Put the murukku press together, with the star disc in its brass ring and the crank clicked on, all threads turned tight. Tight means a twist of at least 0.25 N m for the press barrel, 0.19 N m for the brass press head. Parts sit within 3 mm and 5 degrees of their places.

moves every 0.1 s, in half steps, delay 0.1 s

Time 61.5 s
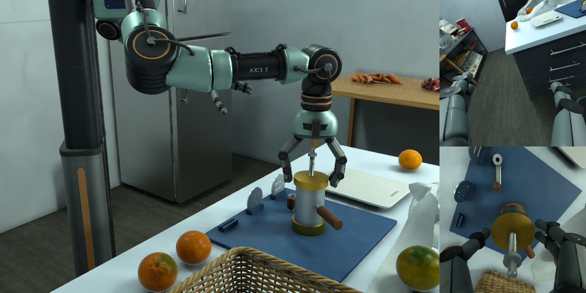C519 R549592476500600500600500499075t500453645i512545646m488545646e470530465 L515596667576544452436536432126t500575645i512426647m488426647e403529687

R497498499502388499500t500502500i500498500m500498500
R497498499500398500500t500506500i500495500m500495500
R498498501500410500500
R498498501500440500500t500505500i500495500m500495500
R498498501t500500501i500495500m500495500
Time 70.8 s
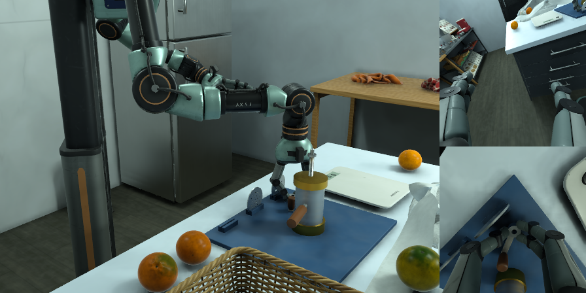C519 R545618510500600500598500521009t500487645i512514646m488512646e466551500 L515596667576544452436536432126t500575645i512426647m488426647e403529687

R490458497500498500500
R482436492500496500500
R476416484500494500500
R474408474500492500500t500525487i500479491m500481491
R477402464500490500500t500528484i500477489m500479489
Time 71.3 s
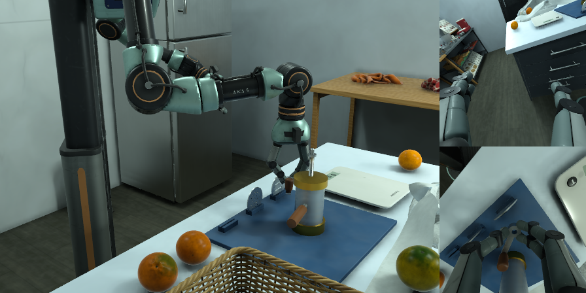C519 R541604508500600500597500524009t500487645i512514646m488512646e464550493 L515597667576544452436536432126t500575645i512426647m488426647e403529687

R481406458501490502500t500530482i500474488m500476488
R486408450501490502500i500474487
R494412442500490500500
R500420435500490500500
R504428434501490502500
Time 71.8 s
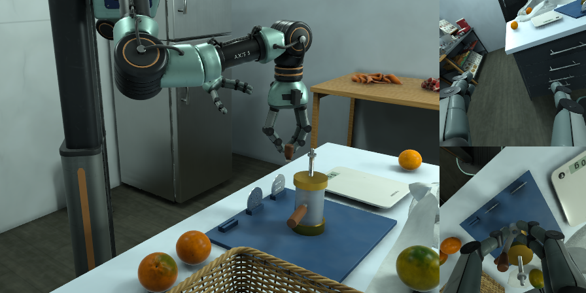C519 R538580496501600500594499533008t500487644i512514646m488512646e465533467 L515596667576544452436536432126t500575645i512426647m488426647e403529687

R513434430501492502500
R522446431500492500500
R530464441500494500500
R535482453500496500500
R536498471502496499500
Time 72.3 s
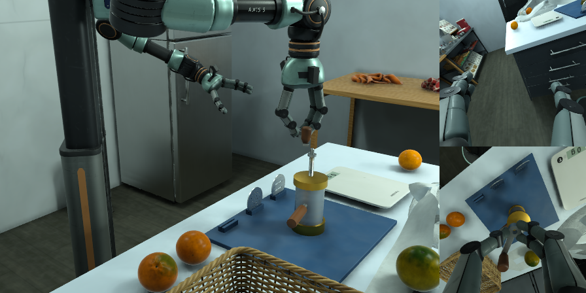C519 R543567479500600500592500539008t500487644i512514646m488512646e470503448 L515596667576544452436536432126t500575645i512426647m488426647e403529687

R529508486
R518512497
R504510500
hold
hold
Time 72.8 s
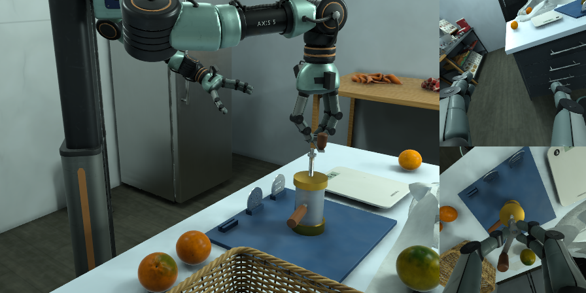C519 R549570476500600501591500541008t500487644i512514646m488512646e473513453 L515596667576544452436536432126t500575645i512426647m488426647e403529687

hold
R498498501
hold
R497500499499500498500
R495504498499500496500
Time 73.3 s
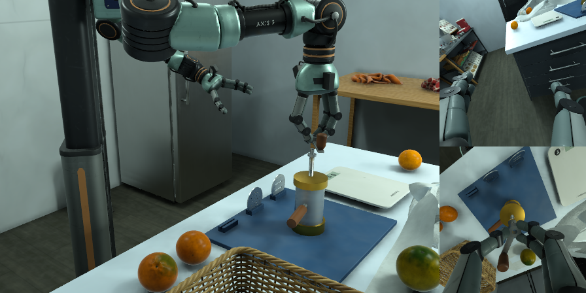C519 R549570476500600501591500541008t500487644i512514646m488512646e473513453 L515596667576544452436536432126t500575645i512426647m488426647e403529687

R491512499500500494500
R491518499501500493500
R493520499
R496522500
R499518503
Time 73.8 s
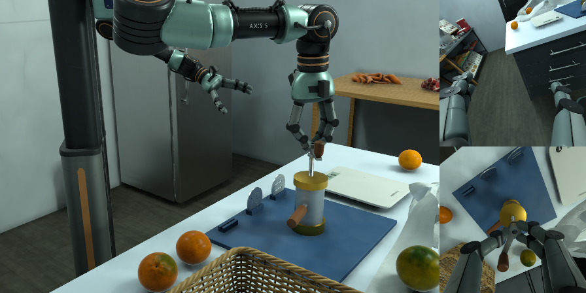C519 R548574476504600501591496541008t500487644i512514646m488512646e470510451 L515596667576544452436536432126t500575645i512426647m488426647e403529687

R498512501499500498500
R498504501
hold
hold
R498510501
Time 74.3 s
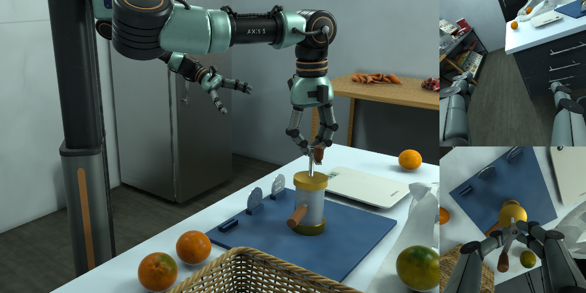C519 R548576476505600501591495541008t500488644i512514646m488512646e469512452 L515596667576544452436536432126t500575645i512426647m488426647e403529687

R498518501
R498526501
R497530499
R498530501
R500524500
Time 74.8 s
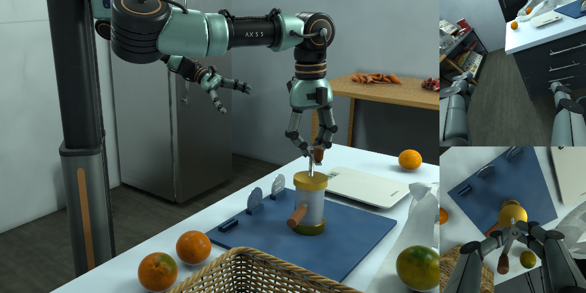C519 R548577476506600500591494541008t500488644i512513646m488512646e469514453 L514596668576544452437536432126t500575645i512426647m488426647e403529687

R500512500
R500500500
R498492501
R498488501
R498488501
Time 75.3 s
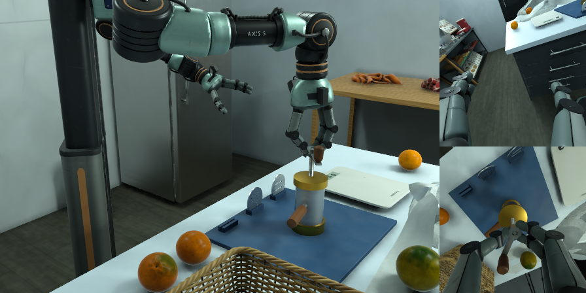C519 R548577476505600501591495541008t500488644i512513646m488512646e469513452 L515596667576544453436536432126t500575645i512426647m488426647e403529687

hold
hold
hold
R498496501t500520490i500483493m500484493
R500502500t500505498i500496499m500496499
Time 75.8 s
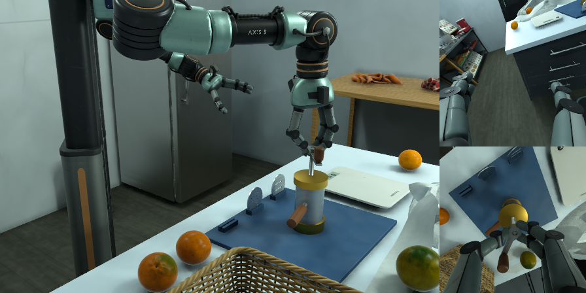C519 R548576476505600501591495541008t500487644i512513646m488512646e469512452 L515596667576544453436536432126t500575645i512426647m488426647e403529688

Rt500499500i500501500m500501500
Rt500498500i500502500m500502500
Rt500497500i500503500m500503500
Rt500501500i500499500m500500499
R499494498t500494500i500505500m500507500
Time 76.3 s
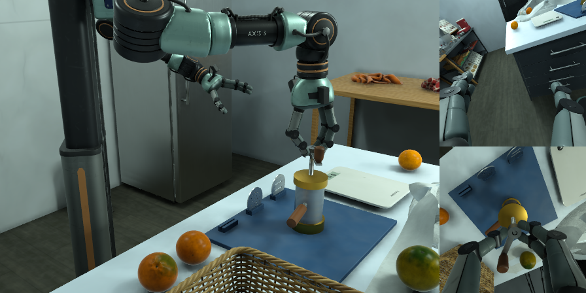C519 R548577476505600501591495541015t500484645i512517647m488515647e469514453 L515596667576544452436536432126t500575645i512426647m488426647e403529687

R500484500t500485500i500516499m500515500
R507468508498494494500t500475500i500527498m500523500
R514454518496488489500t500472500i500534497m500527500
R516452539493482481500t500475500i500525500m500525500
R512460558491478478500i500513501
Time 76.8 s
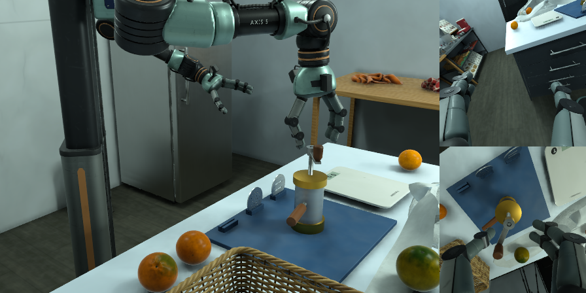C519 R551570478510599499588492546069t500457645i512546645m488540647e470510451 L515596667576544452436536432126t500575645i512426647m488426647e403529687

R498478570488474475500
R483494571485472474500
R470510566483474474500
R460520561482474473500i500499500m500501500
R447524550483476474500
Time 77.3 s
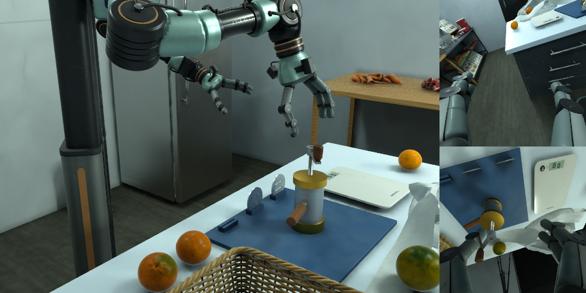C519 R549567495533594491572481567090t500446645i512554646m488552647e466517454 L515596667576544452436536432126t500575645i512426647m488426647e403529687

R440524537485478478500
R445516520487484484500
R459508506492490490500
R480502497496496495500
hold
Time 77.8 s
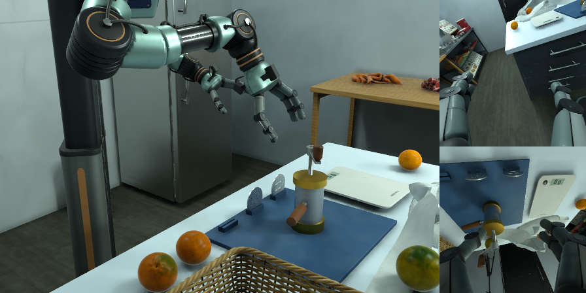C519 R537571501548587487558479579090t500446645i512553646m488553647e450521457 L515596667576544452436536432126t500575645i512426647m488426647e403529687

hold
hold
hold
hold
hold
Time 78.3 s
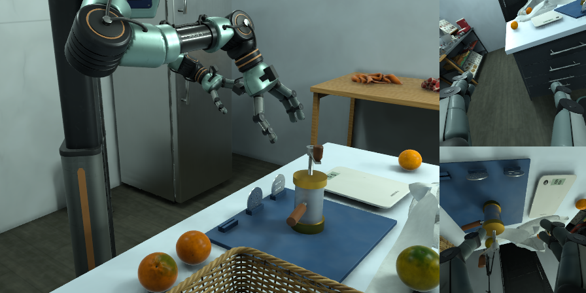C519 R537572501549586487558479578090t500446645i512553646m488553647e449520456 L515596667576544452436536432126t500575645i512426647m488426647e403529687

hold
hold
hold
hold
hold
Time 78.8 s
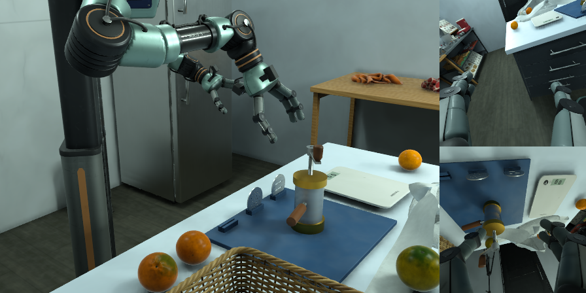C519 R537572501549587487558479578090t500446645i512553646m488553647e449520456 L515596667576544452436536432126t500575645i512426647m488426647e403529687

hold
hold
hold
hold
hold
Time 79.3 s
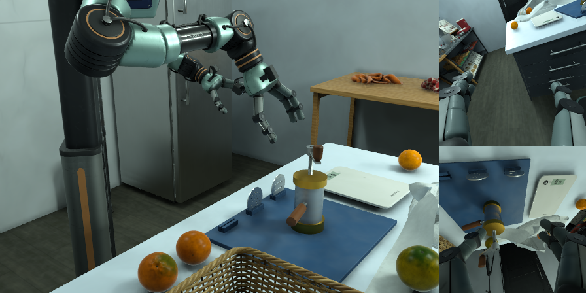C519 R537572501549586487558479578090t500446645i512553646m488553647e449520456 L515596667576544452436536432126t500575645i512426647m488426647e403529687

done
